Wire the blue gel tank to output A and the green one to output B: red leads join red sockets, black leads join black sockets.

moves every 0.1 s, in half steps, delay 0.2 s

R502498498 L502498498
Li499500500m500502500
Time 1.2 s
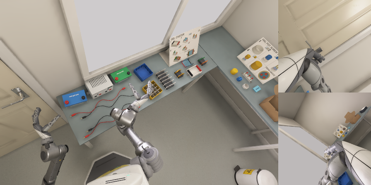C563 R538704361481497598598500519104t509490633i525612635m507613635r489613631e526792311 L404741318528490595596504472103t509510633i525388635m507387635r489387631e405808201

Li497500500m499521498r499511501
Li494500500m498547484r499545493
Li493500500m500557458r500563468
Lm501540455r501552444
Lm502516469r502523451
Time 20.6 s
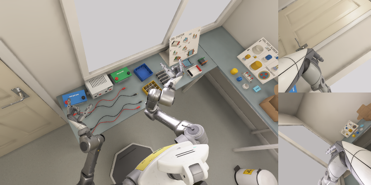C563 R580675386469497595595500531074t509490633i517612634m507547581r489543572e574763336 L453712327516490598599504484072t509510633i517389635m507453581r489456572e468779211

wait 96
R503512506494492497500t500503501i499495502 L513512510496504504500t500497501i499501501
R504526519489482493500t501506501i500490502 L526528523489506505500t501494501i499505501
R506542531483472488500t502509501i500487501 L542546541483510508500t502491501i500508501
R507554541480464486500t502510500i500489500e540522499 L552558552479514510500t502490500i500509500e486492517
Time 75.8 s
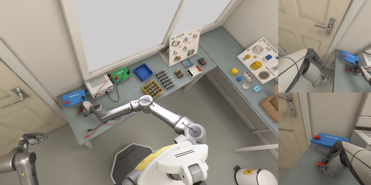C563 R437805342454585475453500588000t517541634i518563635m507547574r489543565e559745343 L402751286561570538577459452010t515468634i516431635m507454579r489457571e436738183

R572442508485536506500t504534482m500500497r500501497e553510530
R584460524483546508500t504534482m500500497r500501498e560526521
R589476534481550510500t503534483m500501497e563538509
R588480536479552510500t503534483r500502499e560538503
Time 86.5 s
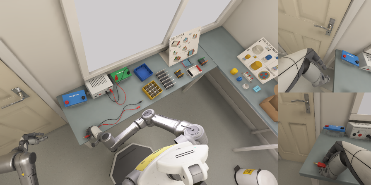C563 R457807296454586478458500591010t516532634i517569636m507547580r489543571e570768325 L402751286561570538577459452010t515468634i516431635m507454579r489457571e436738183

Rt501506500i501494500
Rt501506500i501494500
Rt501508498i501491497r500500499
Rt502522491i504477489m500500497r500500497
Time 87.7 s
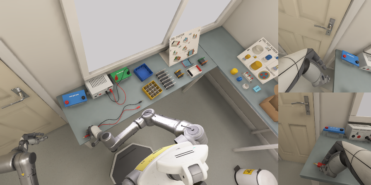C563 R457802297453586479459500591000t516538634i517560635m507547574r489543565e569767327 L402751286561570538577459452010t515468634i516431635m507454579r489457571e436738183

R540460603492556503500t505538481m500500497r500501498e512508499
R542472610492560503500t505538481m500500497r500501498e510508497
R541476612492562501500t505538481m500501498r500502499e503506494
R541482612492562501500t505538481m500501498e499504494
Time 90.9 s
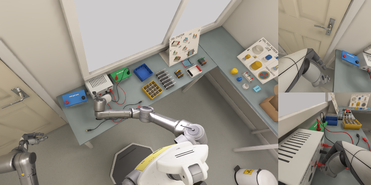C563 R476800375458584534583521551000t517538634i517560635m507549568r489547561e561759329 L402751286561570538577459452010t515468634i516431635m507454579r489457571e436738183

R495498511t505543477
R495498511t505542477
R495498511t505542477e491486511
R494500513t505541477i510456472e493484511
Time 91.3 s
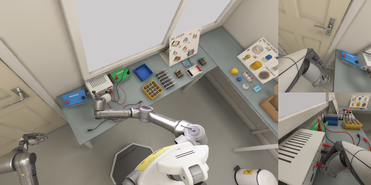C563 R475800376458585533583521551000t517539634i517561636m507549568r489547561e560758329 L402751285561570538577459452010t515468634i516431635m507454579r489457571e436738183

Rt506542477i510457473
R497498510t506542477
Rt506542477
R497498512t506542477
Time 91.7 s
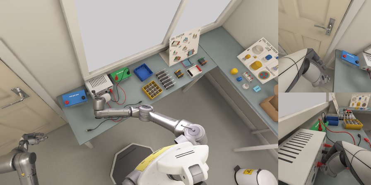C563 R475800376458585533583521551000t517540634i517562636m507549568r489547561e559756331 L402751286561570538577459452010t515468634i516431635m507454579r489457571e436738183

Rt506542477
Rt506542477
R497498512t506542477
Rt506542477
Rt506542477
Rt504533484i507466482
R502498504t501512496i502487496
R506498497t500499500i500501500
R507498495
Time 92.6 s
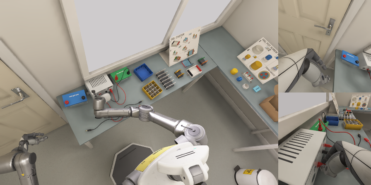C563 R475800376459585533584521551000t517539634i517562636m507549568r489547561e559756331 L402751285561570538577459452010t515468634i516431635m507454579r489457571e436738183

R507498495i500501500
R507498495t500500499
Rt500498499i500502499
Rt499495500i499506499m500499503r500499503
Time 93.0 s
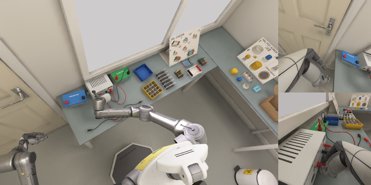C563 R475800376458584534583521551003t516537634i517564636m507549568r489547561e560757331 L401751286561570538577459452010t515468634i516431635m507454579r489457571e436738183

Rt499495500m500499505r500499506
Rt499497501i499504500m500499508r500499506
Ri500501500m500499507r500499506
R504494496i500499500m500501504r500498504 L506498501
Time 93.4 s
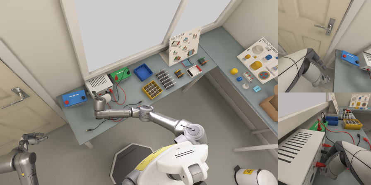C563 R475800376458584534583521551010t516533634i516569635m507548570r489546564e561758331 L402751286561570538577459452010t515468634i516431635m507454579r489457571e436738183

R515476492t500501500m500500502r500498503 L523502507500502502500
R530458487500498500500m500500502r500499502 L546508517502502504500
R553440492500492502500m500500502 L573516529504502504500
R578432503498484504500m500500502e578520543 L592520537506502505500
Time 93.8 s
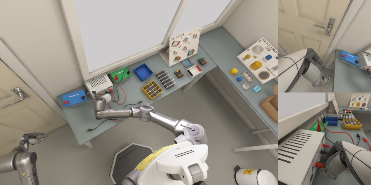C563 R476798375458584534583521551011t515532634i516570635m507547577r489544570e562758331 L403752286561570538577459451010t515468634i516431635m507454579r489457571e436738182

R602434522495474506500m500500502e608520557 L608524545505502507500
R618440538495468506500e632516562 L617528548505502509500
R626444545495466507500e642508557 L619530550505502509500
R626444545497464508500e647496549 L619530548505504507500
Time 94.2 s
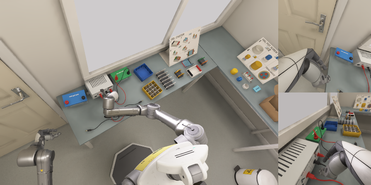C563 R491785375453584528577524560010t516532634i516569635m507547579r489543571e578763339 L420756294558571539578464449010t515468634i516431635m507454579r489457571e440746183

R626444545497464508500e650486542 L619528548507504507500
R626446545495464507500e651478532 L619530548507504507500
R628450545495466507500e653470520 L619530548505502507500
R627452547497466508500e654462510 L619530550505502507500
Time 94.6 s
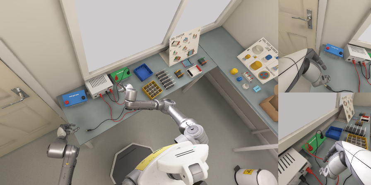C563 R516774384443581512558529576010t516532634i516569635m507547580r489543571e609763349 L445763304555573541579471446010t515468634i516431635m507454579r489457571e447757189

R627456547497466508500e653454498 L619530550505504509500
R627460547495466507500 L617528548505504509500
R627462547495466507500 L615530548505502507500
R630464545497466508500 L617530548507502507500
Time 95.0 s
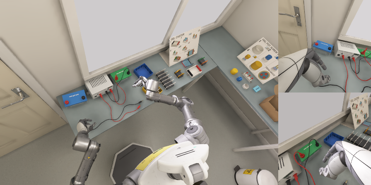C563 R542764393438578495536534587010t516532634i516569635m507547580r489543571e641755351 L469770315551575543580477444010t515468634i516431635m507454579r489457571e457770201

R630468545497468508500 L617530548507504507500
R628470545497468508500 L616530546505504507500
R620472542495470507500 L616530546505502507500e574532555
R608474539497472506500 L615532548507502509500e574526553
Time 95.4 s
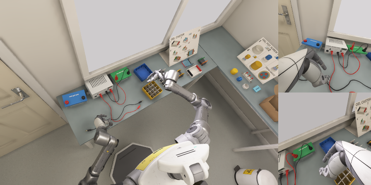C563 R569757402437574477512538592010t516532634i516569635m507547580r489543571e669743345 L494776325548575545579484441010t515468634i516431635m507454579r489457571e472781214

R587478530498476504500 L615532548507504509500e575522551
R562484521498482502500 L615530548505504507500e554510557
R531490510 L614528545505504507500e537500563
R510496501500498500500 L610530545505502507500e546500558
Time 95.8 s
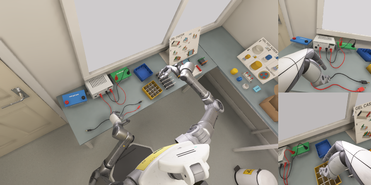C563 R592752410440570463491540591010t516532634i516569635m507547580r489543571e681732340 L518783336544577547579492439010t515468634i516431635m507454579r489457571e488787225

L596536541506502505500e553502544
L578540535506502503500e549502532
L551542526504502502500
L524540517
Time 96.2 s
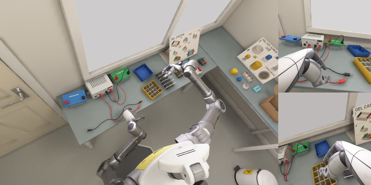C563 R596751412441570460487541590010t516532634i516569635m507547580r489543571e682730340 L541790346541577549578498438010t515468634i516431635m507454579r489457571e498787236

L507526507
hold
L498500498
hold
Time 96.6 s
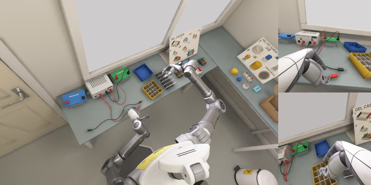C563 R596751412441570460487541590010t516532634i516569635m507547580r489543571e682730340 L548798350540577549578500437010t515468634i516431635m507454579r489457571e503788238

hold
hold
R498498496 L496498498
R497498494 L494498495
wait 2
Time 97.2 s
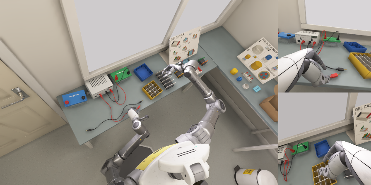C563 R596751412441570460487541590010t516532634i516569635m507547580r489543571e682730340 L548798350541577549578499437010t515468634i516431635m507454579r489457571e503788238

hold
L509506509
L518514522502500500500
L523522531e517494528
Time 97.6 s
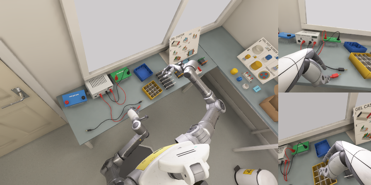C563 R596751411441570460487541590010t516532634i516569635m507547580r489543571e682730340 L548798350541577549578499437010t515468634i516431635m507454579r489457571e503788238

L523526531e517494528
L518524522e516494520
L511524511500498500500e513496512
L507520505
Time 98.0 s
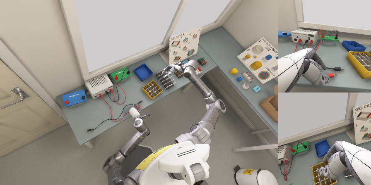C563 R596751411441570460487541590010t516532634i516569635m507547580r489543571e682731340 L552802356540577550578500437010t515468634i516431635m507454579r489457571e506787242

L504518502
L502510500
hold
L498502498
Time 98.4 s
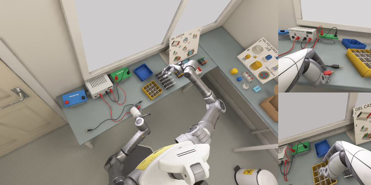C563 R596751411441570460487541590010t516532634i516569635m507547580r489543571e682730340 L554807358540577550578500438010t515468634i516431635m507454579r489457571e508786244

hold
Lt500499500i500502500
L498498498t501496500i501505500
L498496498
L498494498t501496500i501505500
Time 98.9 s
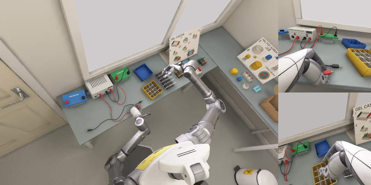C563 R596751411441570460487541590010t516532634i516569635m507547580r489543571e682730340 L554808358540577550578500438008t516467634i516432635m507454579r489457571e508786244

Lt500496500i500505500
Lt501496500i500505500
L500498498t501493498i501507498
Lt502479492i504521491m500500498r500499498
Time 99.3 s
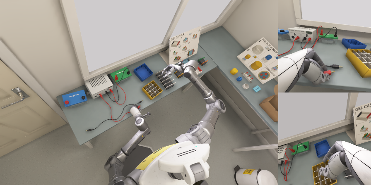C563 R596751411441570460487541590010t516532634i516569635m507547580r489543571e682730340 L554807358540577550578500438002t516463635i517437636m507453580r489457571e508787244

Lt504466484i507533482m500500496r500500497
Lt504464481i507535479r500500497
Lt505463481i507536479m500500497r500500497
L498494498t504463482m500500497r500500497
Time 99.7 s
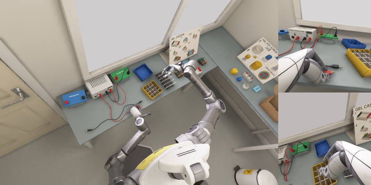C563 R596751411441570460487541590010t516532634i516569635m507547580r489543571e682730340 L554807359540577550578500438000t517461634i518439635m507453577r489457569e508786244

L498474498t504463482m500500497r500500497
L492452497502502502500t504463482m500500497r500499497
L468434496501510512500t504463481i507535480m500500497r500499497e461490522
L438426497499516524500t504463481m500500497r500499497e428482530
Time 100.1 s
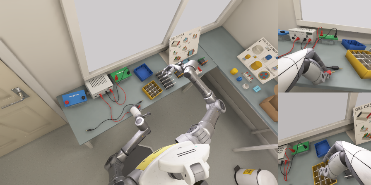C563 R596751411441570460487541590010t516532634i516569635m507547580r489543571e682730340 L554804359540577550578500438000t517461634i517439635m507453573r489457565e508786244

L406432497498524534500t504463481m500500497r500499498e396470526
L384446495499530540500t504463482i507536480m500499498r500499498e373460518
L376452494499534544500t504463482m500499498r500498499e360448510
L376454494499534546500t504463482m500499499e362438506
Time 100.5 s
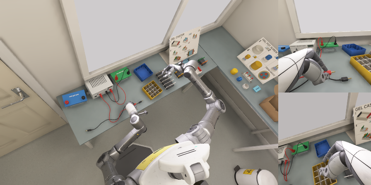C563 R596751411441570460487541590010t516532634i516569635m507547580r489543571e682730340 L539791358531584545568514428000t517461634i518439635m507453569r489455561e495783248

L376454496499532546500t504464482i507536479e365426500
L376456496499532546500t504464482e370416491
L376458494499532544500t504464482e375408482
L374462491499534544500t504464482
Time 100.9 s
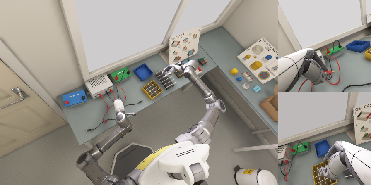C563 R596751411441570460487541590010t516532634i516569635m507547580r489543571e682731340 L512782357512591539541531414000t517461634i518439635m507452568r489453560e466771249

L372468491497534546500t504464482
L372472493499532546500t504464482
L372478493499532544500t504464482e422398459
L372484491499532544500t504464482e433398456
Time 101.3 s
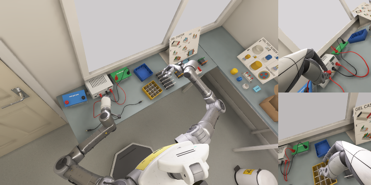C563 R596751411441570460487541590010t516532634i516569635m507547580r489543571e682731340 L485775356490592537507538408000t517461634i518439635m507452568r489453560e442751243

L368486491499532544500t504464482
L368492491499534544500t504464482
L368494491499534544500t504464482
L368496491499532544500t504464482
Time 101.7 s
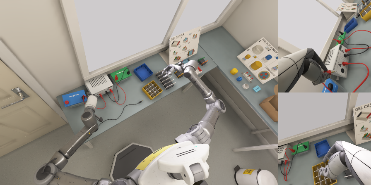C563 R596751411441570460487541590010t516532634i516569635m507547580r489543571e682730339 L457771355470586542473534410000t517461634i518439635m507452568r489453560e428730234

L370496491499532544500t504464482
L374500489497530544500t504464482
L394508492498526538500t504464482
L420520493499522530500t504464482
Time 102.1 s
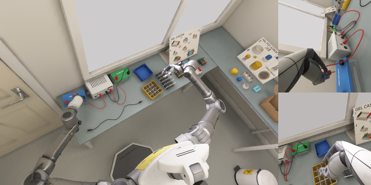C563 R596751411441570460487541590010t516532634i516569635m507547580r489543571e682730339 L429770354455574550443519420000t517461634i518439635m507452568r489453560e422716227

L456532495500514518500t504464482
L484536496501506508500t504464482
L500526496500502504500t504464482
L500508498500500502500t504464482
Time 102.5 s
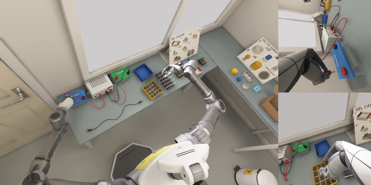C563 R596751411441570460487541590010t516532634i516569635m507547580r489543571e682730339 L414775354449565556431507428000t517461634i518439635m507452568r489453560e421714226

L500498498t504464482
Lt504464482
Lt504464482
Lt504464482
L502498498t504464482
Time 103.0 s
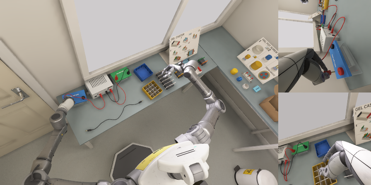C563 R596751411441570460487541590010t516532634i516569635m507547580r489543571e682730339 L414778354448565556430506428000t517461634i518439635m507452568r489453560e422717226

Lt504464482
L502498498t504464482
Lt504464482
Lt504464482
Lt504464482
L500504498t504464482
L498514496500500502500t504464482
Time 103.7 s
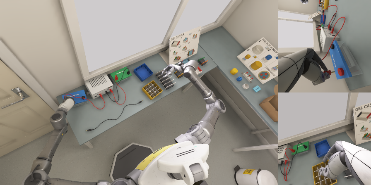C563 R596751411441570460487541590010t516532634i516569635m507547580r489543571e682730339 L414778354448565556430506428000t517461634i518439635m507452568r489453560e422717226

L498522496t504464482
L498522496t504464482
L498518496t504464482
L498516498t504464482
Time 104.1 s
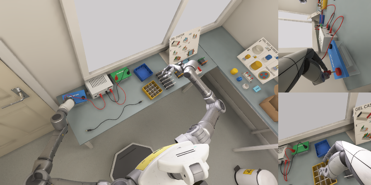C563 R596751411441570460487541590010t516532634i516569635m507547580r489543571e682730339 L414781354448564556430505429000t517461634i518439635m507452568r489453560e423719226

L500512498t504464482
Lt504464482
Lt504464482
Lt504464482
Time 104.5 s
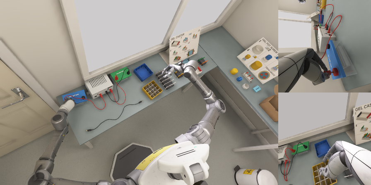C563 R596751411441570460487541590010t516532634i516569635m507547580r489543571e682730339 L414783353448564556430505429000t517461634i518439635m507452568r489453560e424723226

Lt504464482
L500508498t505460478i509540475
L500514498t505459477i509541474
L500514498t505459477
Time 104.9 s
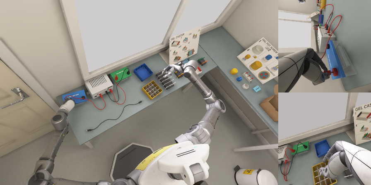C563 R596751411441570460487541590010t516532634i516569635m507547580r489543571e682730340 L414784353448564556430505429000t517461634i518439635m507452568r489453560e424723226

L500514498t505459477i509542473
L500514498t505459477
L500516498t504459478
L500518498t505459478
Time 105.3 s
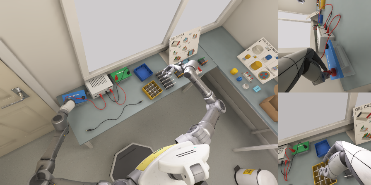C563 R596751411441570460487541590010t516532634i516569635m507547580r489543571e682730340 L414785353447564556430505429000t517460633i517438635m507452568r489453560e424725226

L500518498t505459477
L500516500t505459477
L500514498t505459477
L500516498t505459477
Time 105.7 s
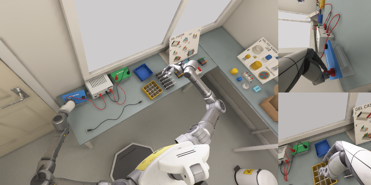C563 R596751411441570460487541590010t516532634i516569635m507547580r489543571e682730340 L414786353447564556430505428000t517461633i518439635m507452568r489453560e425726226

Lt504459477
L500518498t504459477
Lt504460478
Lt505459477i509542474
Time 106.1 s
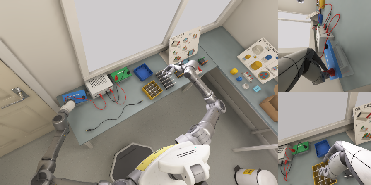C563 R596751411441570460487541590010t516532634i516569635m507547580r489543571e682730340 L414787354447564556430505429000t517460633i517438635m507452568r489453560e425726227

Lt505459477
Lt505459477
L498510498t502478491i504523490
L498500496t500501500i500501500
L500494496i499499500
L500494496
L500492496t500500499i499500499
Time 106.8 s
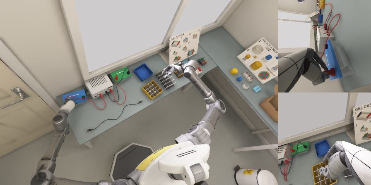C563 R596751411441570460487541590010t516532634i516569635m507547580r489543571e682730340 L414786354447564556430505429000t517461633i520437636m507452568r489453560e425726227

L500492496i499500499
Lt499504500i499496500m500500501
Lt499506501i499494500m500501505r500502505
Lt499505501r500503507
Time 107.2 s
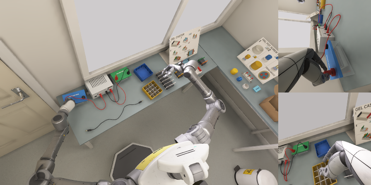C563 R596751411441570460487541590010t516532634i516569635m507547580r489543571e682730339 L414785353448564556430505428003t516463633i517435635m507452568r489453560e424724226

Li500499500m499501508r500503507
L500498498r500501505
L507490491m499500505r500500504
L520476480
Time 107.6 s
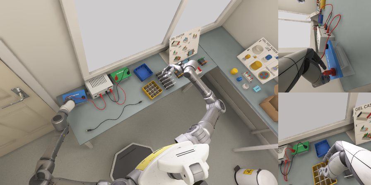C563 R596751411441570460487541590010t516532634i516569635m507547580r489543571e682730339 L414785353448564556430505428010t516468634i516430636m507453574r489456567e424724226

L543466473501496494500m500500502
L569462474500490484500
L596470487497484471500
L616484503494476461500e501498526
